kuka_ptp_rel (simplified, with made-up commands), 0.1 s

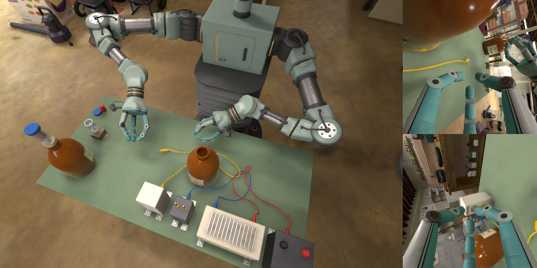R joints 106 66 -114 130 35 -52 -49, 569 -241 191, 86 29 -42, -50 44 -74, 23, tips 0 -20 147, 17 10 146, -17 10 146. L joints 75 34 -104 140 18 -66 -72, 421 -46 95, 55 -73 -39, 38 -20 90, 24, tips 0 20 147, 17 -10 147, -17 -10 146. Torso joints 246. Base. Camera 828 139 850, -47 -20 -86, -34 94 -3

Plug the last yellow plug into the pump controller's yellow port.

R: PTP_REL {A1 2.35, A2 1.92, A3 -0.92, A4 0.47, A5 2.98, A6 0.17, A7 -4.09}
R: GRIP(22.9)
L: PTP_REL {A1 2.71, A2 -4.51, A3 -0.72, A4 -3.96, A5 4.88, A6 0.35, A7 -1.57}
